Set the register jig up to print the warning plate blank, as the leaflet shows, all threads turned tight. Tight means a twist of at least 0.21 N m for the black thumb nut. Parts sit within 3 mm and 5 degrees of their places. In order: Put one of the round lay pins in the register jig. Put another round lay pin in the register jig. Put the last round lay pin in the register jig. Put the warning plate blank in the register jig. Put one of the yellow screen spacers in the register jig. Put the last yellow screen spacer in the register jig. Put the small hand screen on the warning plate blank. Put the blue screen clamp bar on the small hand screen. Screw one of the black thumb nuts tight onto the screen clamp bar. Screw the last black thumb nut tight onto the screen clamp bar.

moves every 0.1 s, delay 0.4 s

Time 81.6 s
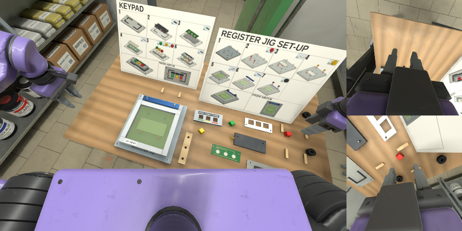C563 R628621297499600500562500578046e626589216 L406611322500600500531500595036e365569250 E500564

R520515549
R512523532
R507524515
R503518505
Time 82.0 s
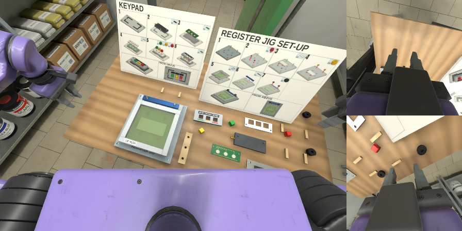C563 R646621307499600500565501576046e629586227 L406611322500600500531500595036e365569250 E500564

hold
hold
hold
hold
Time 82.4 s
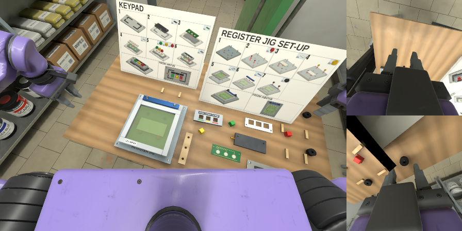C563 R651626319499600500565501576046e632579237 L406611322500600500531500595036e365569250 E500564

hold
R499508499500500500495
R498516499
R497522498
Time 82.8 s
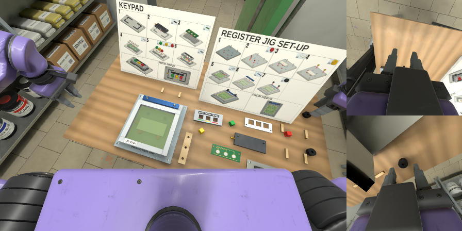C563 R651629319500600500565500576046e632579237 L406611322500600500531500595036e365569250 E500564

R498523499
R498522499
R499520500
R500514500
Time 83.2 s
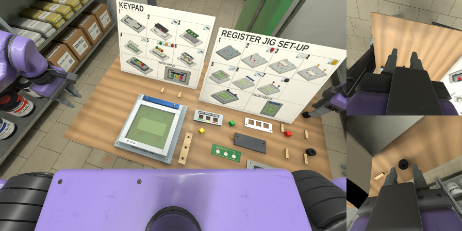C563 R651631319500600500565500576041e632579237 L406611322500600500531500595036e365569250 E500564

hold
hold
hold
hold
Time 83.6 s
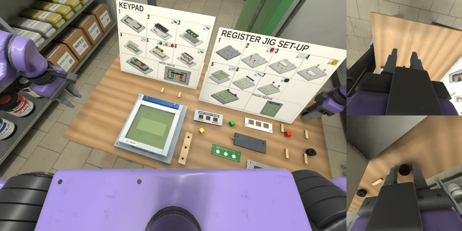C563 R650638319500600500565500576041e632580237 L406611322500600500531500595036e365569250 E500564

R500500499500500500460
hold
hold
hold
R499492500
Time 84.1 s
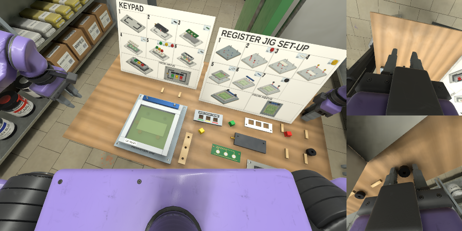C563 R650639319500600500565500576041e632580237 L406611322500600500531500595036e365569250 E500564

R499478500
R499462500
R499449499
R496449489
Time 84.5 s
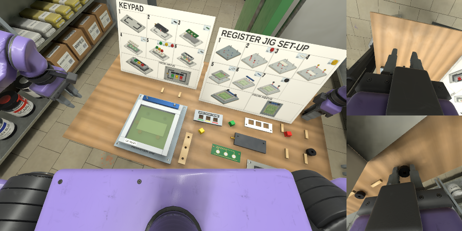C563 R650639319500600500565500576029e632580237 L406611322500600500531500595036e365569250 E500564

R491457472
R483471453499499500500e490527464
R476484440499497500500
R464492442499492500500
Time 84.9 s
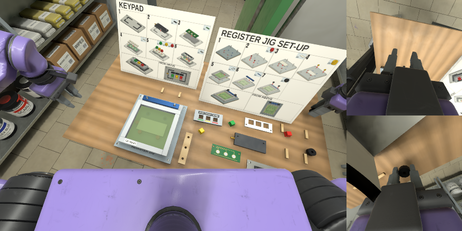C563 R650628318500600501565499576029e632580236 L406611322500600500531500595036e365568250 E500564

R450497455499486500500
R438499475499480500500
R431500494498476500500
R429500507498473501500e505495509
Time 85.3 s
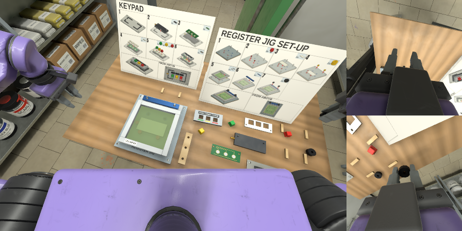C563 R645619305500600501564499577029e630586227 L406611322500600500531500595036e365569250 E500564

R428500514499472501500e509491519
R429500517500472501500e510490529
R428499517500473501500e512485534
R428499517500473501500
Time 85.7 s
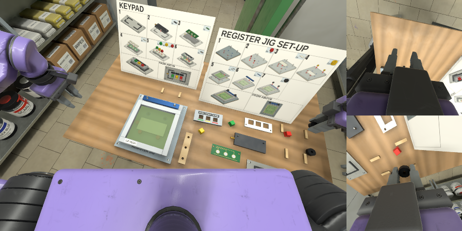C563 R626619298501600501547499588029e626591217 L406611322500600500531500595036e365569250 E500564

R428499517500473501500
R428500517500472501500
R428500517500472501500
R428500517500472501500
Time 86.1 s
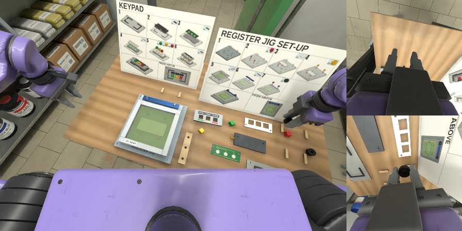C563 R605618303501600500520500598029e629587224 L406611322500600500531500595036e365569250 E500564

R428499517500472502500
R428499517500473502500
R428500517500473502500
R428500517500473501500
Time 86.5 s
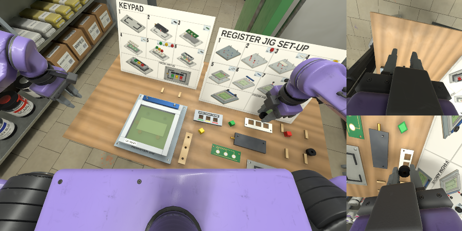C563 R583618308501600500490500600029e633576240 L406611322500600500531500595036e365569250 E500564

R428500517501472501500e457460567
R427499517501472502500e452469563
R427500517500472502500e449480560
R427500517500472502500e445485556
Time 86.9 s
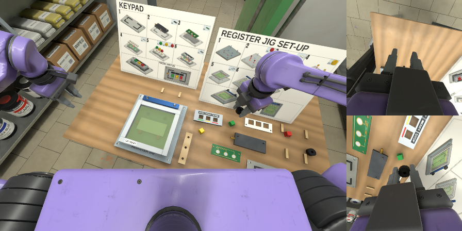C563 R561618314501600500462501593029e629556261 L406611322500600500531500595036e365568250 E500564

R427500516500472502500e442493552
R427500516500473502500e441496546
R427499516500473501500e440500541
R427499517500473501500e438505537
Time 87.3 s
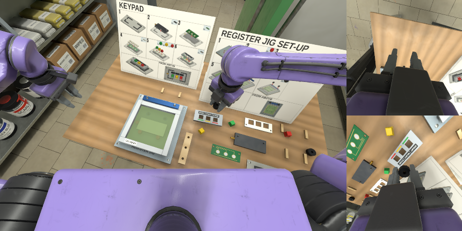C563 R540618320501600500437501578029e615544282 L406611322500600500531500595036e365569250 E500564

R427499517500472501500
R427500517500472501500
R428500517501472501500
R428500517501473502500e436516518
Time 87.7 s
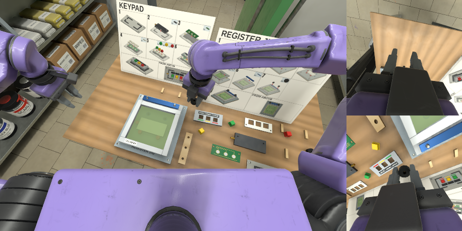C563 R518618325501600499417501556029e597542297 L406611322500600500531500595036e365569250 E500564

R428500517501473502500e435521514
R432499515500474501500e437522509
R438500514500476501500e440521504
R452500510501482501500e453516501
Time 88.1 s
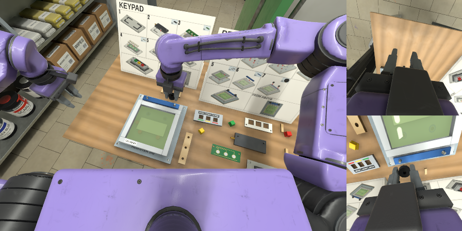C563 R496617331501600499404501530029e576544307 L406611322500600500531500595036e365568250 E500564

R470500506501489501500
R486500503
hold
hold
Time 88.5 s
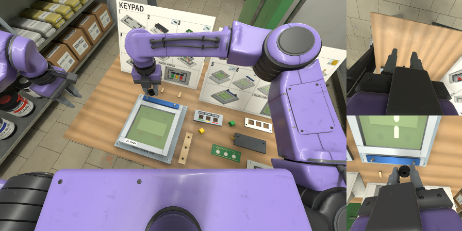C563 R476617336501600499400501503029e557550311 L406611322500600500531500595036e365568250 E500564

hold
hold
R500510500
R501520501
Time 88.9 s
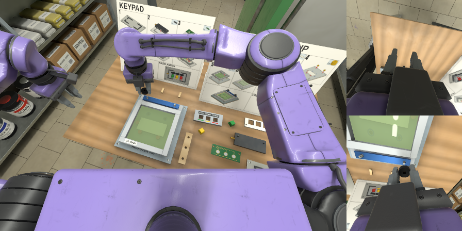C563 R470617337500600500400500496029e549553311 L406611322500600500531500595036e365569250 E500564

R501527501
R500527502
R500522501
R500516500
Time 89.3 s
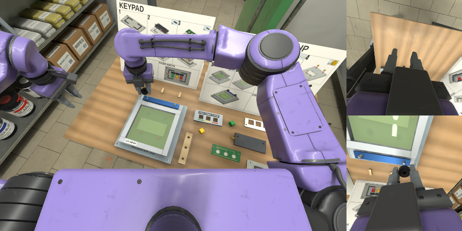C563 R470619337500600500400500496029e549553311 L406611322500600500531500595036e365569250 E500564

R500509500
hold
hold
hold
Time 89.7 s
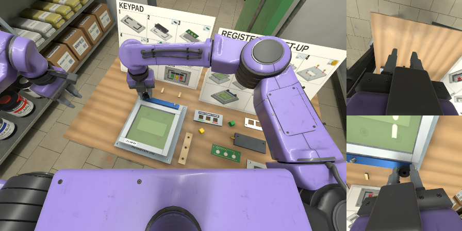C563 R470627338500600500400500496029e549557312 L406611322500600500531500595036e365569250 E500564

R500502500500523500500e499496499
R499502500500546500500
R499502500500566500500e494482495
R499502500500575500500
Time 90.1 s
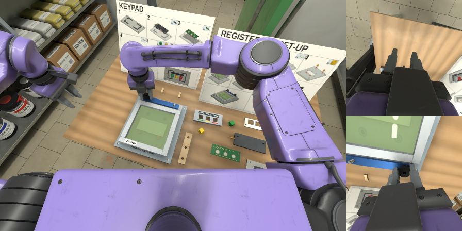C563 R470628338500600500400500496029e548558312 L406611322500600500531500595036e365569250 E500564

R499502499500578500500e490479493
R500502499500578500500
R500502499500578500500
R500502499500578500500e487476488
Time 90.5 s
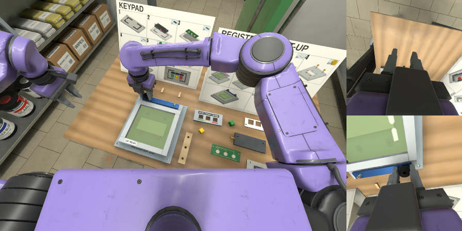C563 R470628338500600500408500540029e547555311 L406611322500600500531500595036e365569250 E500564

R500502499500579500500
R500502499500579500500e484479487
R500502499500579500500
R500502499500579500500
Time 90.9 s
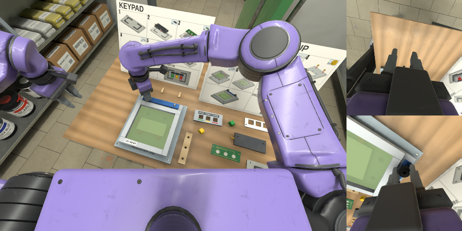C563 R470628338500600500468500595029e545547309 L406611322500600500531500595036e365569250 E500564

R500502499500579500500e482483485
R500502499500579500500e488490490
R500502499500578500500e494496495
R500502499500578500500e497499498
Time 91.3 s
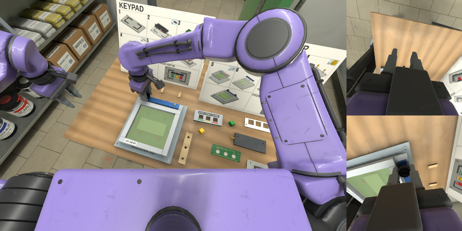C563 R470628338500600500549500587029e540540305 L406611322500600500531500595036e365569250 E500564

R500502499500578500500e498500499
R500502498500579500500e499501501
R499502498500579500500e500501501
R499502498500575500500e496499498
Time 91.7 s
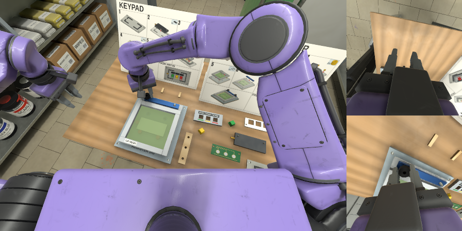C563 R470628338500600500598500522029e536536301 L406611322500600500531500595036e365569250 E500564

R499502498500555500500
R499502498500533500500
hold
hold
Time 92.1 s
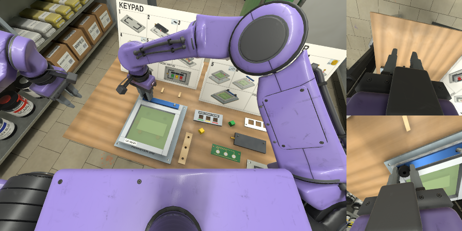C563 R470628338500600500582500442029e536536301 L406611322500600500531500595036e365569250 E500564

hold
hold
R499502499500500500513
hold
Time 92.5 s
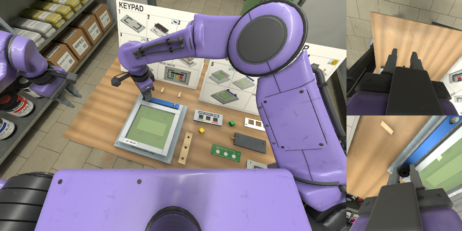C563 R470628338500600500554500416029e535535300 L406611322500600500531500595036e365569250 E500564

R500500500
hold
R501499500500496500500
R501500500500477500500
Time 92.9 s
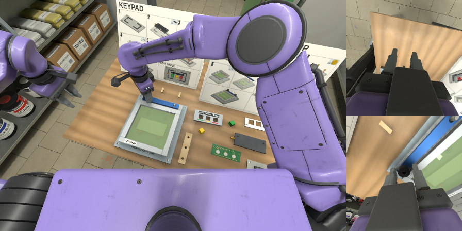C563 R470628338500600500554500416042e534535300 L406611322500600500531500595036e365568250 E500564

R500500500500455500500e512510511
R500500500500437500500
R500500500500428500500e518520517
R501500501500425500500
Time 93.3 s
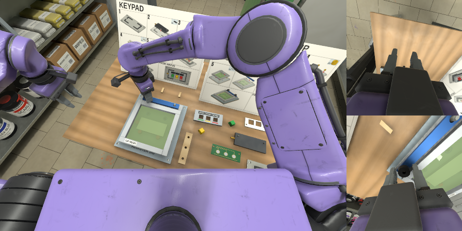C563 R470628338500600500555500417042e534535300 L406611322500600500531500595036e365568250 E500564

R500500500500424500500e517522515
R500500500500424500500
R500500500500424500500e514524513
R500500500500424500500
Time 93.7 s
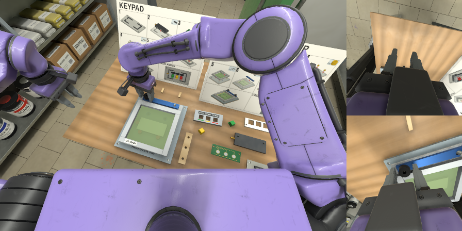C563 R470628338500600500594500466042e538538303 L406611322500600500531500595036e365569250 E500564

R500500501500424500500e512526511
R501500501500424500500
R500500500500424500500e509527509
R501500500501424500500
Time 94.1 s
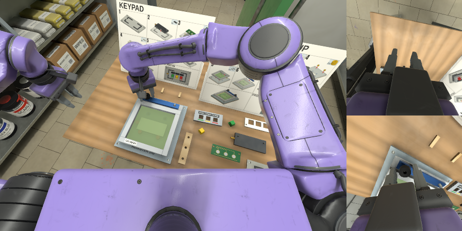C563 R470628338500600500589500546042e544545308 L406611322500600500531500595036e365569250 E500564

R500500500501424500500e509525506
R500500500501424500500
R500500500500424500500e506525504
R500500500500423500500
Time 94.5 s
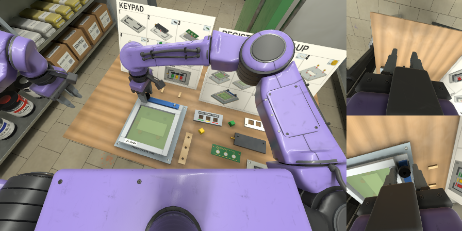C563 R470628338500600500527500596042e547553311 L406611322500600500531500595036e365569250 E500564

R501501500500423500500e504526503
R501501500500423500500
R501501500500424500500e501524502
R500500500501424500500
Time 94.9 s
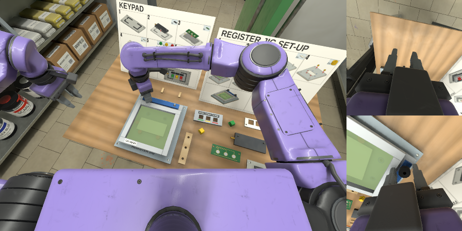C563 R470628338499600500448500585042e549560312 L406611322500600500531500595036e365569250 E500564

R500500500500424500500e499522500
R500500500501424500500
R500500500500424500500e500524498
R500500500500424500500
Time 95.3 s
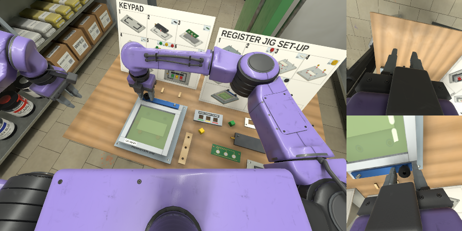C563 R470628338500600499402500519042e550567313 L406611322500600500531500595036e365568250 E500564

R500500500500424500500e497523497
R501501500500424500500
R501500500500427500500e498522496
R500500500500446500500
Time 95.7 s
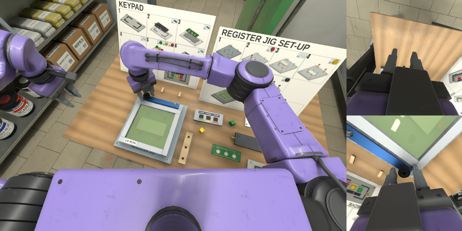C563 R470628338500600500419500442042e551573313 L406610322500600500531500595036e365569250 E500564

R500500500
hold
hold
R500500499500499500500
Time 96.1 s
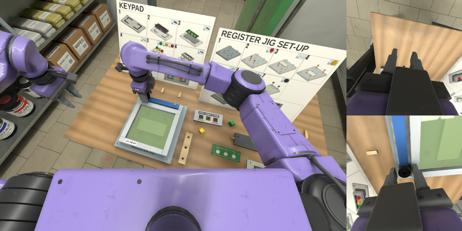C563 R470628338500600499486499401042e550581312 L406611322500600500531500595036e365569250 E500564

hold
hold
R500500500500500500460
R500500500500500500460
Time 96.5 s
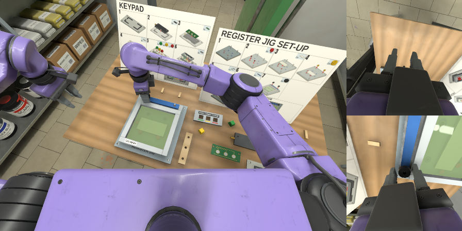C563 R470628338500600500504500400042e549583312 L406611322500600500531500595036e365569250 E500564

R500500500500500500466
hold
R500500500500504500500
R500500500500523500500
R500500500500546500500e501487503
